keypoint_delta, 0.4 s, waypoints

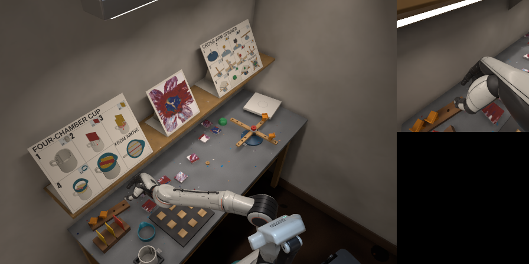R -337 1281 886, -75 66 -2, 1 4 100, 26, tips 21 34 176, 21 100 178, 9 62 105, -14 57 94, -30 56 84. Base. Camera 2202, 0 70 71, 100 0 0

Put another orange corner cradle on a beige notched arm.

R391536434491488494490491493t500500500i500500500m500500500r500500500l500501500
